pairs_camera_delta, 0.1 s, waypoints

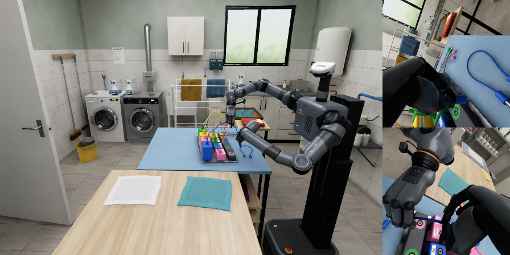R 280 -14 1540, 0 94 34, -24 33 -91, 0, tips 18 39 108, 25 54 109, 6 44 64, -14 43 57. L 343 93 1550, -38 72 59, -31 50 -81, 0, tips 16 -39 125, 24 -54 125, 6 -49 126, -13 -47 121. Base. Camera 736, 0 -94 -34

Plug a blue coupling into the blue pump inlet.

R: position x=+0 y=+0 z=+0 grip=+11 thumb thumb_x=-1 thumb_y=-13 thumb_z=+0 index index_x=+1 index_y=+12 index_z=+0 middle middle_x=+0 middle_y=+0 middle_z=+9 ring ring_x=+0 ring_y=-2 ring_z=+7 | L: position x=-1 y=+0 z=+0 rotation rx=+0.2 ry=-0.5 rz=+0.2 thumb thumb_x=+1 thumb_y=-12 thumb_z=-4 index index_x=-1 index_y=+7 index_z=-2 middle middle_x=+0 middle_y=+4 middle_z=-2 ring ring_x=+0 ring_y=+0 ring_z=+0 | base forward=+0 left=+0 turn_left=+0.0
